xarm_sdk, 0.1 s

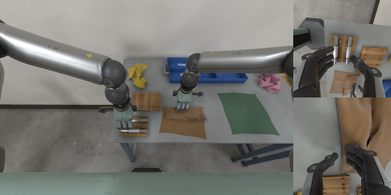R 522 -197 35, -1 -1 -100, -100 -1 1, 20, tips 0 -20 145, 23 16 146, 0 18 146, -23 18 147. L 391 92 120, 7 0 -100, 100 1 7, 43, tips 0 31 145, 23 -30 147, 0 -30 147, -23 -30 147. Base. Head 0 54. Camera 129 0 668, 58 0 -81, 0 -100 0
right.set_servo_cartesian([522.4, -196.9, 34.7, 179.7, -0.4, -89.5])
right.set_gripper_position(131)
right.move_thumb(0.0, -19.7, 144.7)
right.move_index(23.0, 16.5, 145.8)
right.move_middle(0.0, 17.6, 146.4)
right.move_ring(-23.0, 18.0, 146.5)
left.set_servo_cartesian([390.6, 92.2, 120.0, 175.7, 0.1, 90.4])
left.set_gripper_position(290)
left.move_thumb(0.0, 31.0, 145.3)
left.move_index(23.0, -29.5, 147.0)
left.move_middle(0.0, -29.7, 146.7)
left.move_ring(-23.0, -29.7, 146.8)
base.move(0.0, 0.0, 0.0)
head.move(0.0, 54.4)

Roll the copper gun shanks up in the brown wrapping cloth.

right.set_servo_cartesian([516.0, -197.1, 32.8, 179.6, -0.3, -89.5])
right.set_gripper_position(141)
right.move_thumb(0.0, -20.3, 144.6)
right.move_index(23.0, 20.2, 147.9)
right.move_middle(0.0, 18.5, 147.1)
right.move_ring(-23.0, 17.8, 146.1)
left.set_servo_cartesian([390.6, 92.3, 120.0, 175.7, 0.2, 90.4])
left.set_gripper_position(291)
left.move_thumb(0.0, 31.0, 145.2)
left.move_index(23.0, -29.7, 146.9)
left.move_middle(0.0, -29.7, 146.6)
left.move_ring(-23.0, -29.5, 146.7)
base.move(0.0, 0.2, 0.0)
head.move(-0.2, 54.4)
